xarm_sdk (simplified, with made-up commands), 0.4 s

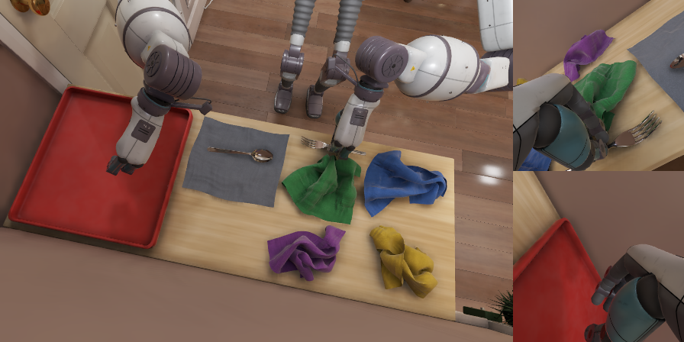R 784 -499 117, -1 -61 -80, 99 -13 8, 30, tips 21 33 153, 30 83 155, 6 83 154. L 646 21 34, 0 -1 -100, -100 4 0, 0, tips 21 -51 152, 30 -66 154, 6 -64 154. Base. Camera 980 -177 765, -29 -1 -96, -14 99 3
right.set_servo_cartesian([783.6, -499.4, 117.1, 174.3, 37.0, 79.4])
right.set_gripper_position(214)
right.move_thumb(21.2, 32.6, 153.1)
right.move_index(29.9, 83.1, 154.6)
right.move_middle(6.2, 83.0, 154.3)
left.set_servo_cartesian([646.2, 20.7, 33.6, 179.8, -0.3, -92.1])
left.set_gripper_position(0)
left.move_thumb(21.0, -50.5, 152.5)
left.move_index(29.9, -66.0, 154.4)
left.move_middle(6.2, -63.6, 153.7)
base.move(0.0, 0.0, 0.0)

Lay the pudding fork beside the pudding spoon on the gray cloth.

right.set_servo_cartesian([770.9, -480.3, 111.9, 183.2, 20.4, 82.0])
right.set_gripper_position(211)
right.move_thumb(21.3, 32.6, 153.1)
left.set_servo_cartesian([646.2, 20.7, 33.9, 179.8, -0.3, -92.1])
left.move_thumb(21.8, -51.5, 152.2)
left.move_index(29.5, -64.2, 154.0)
left.move_middle(6.3, -62.9, 153.0)
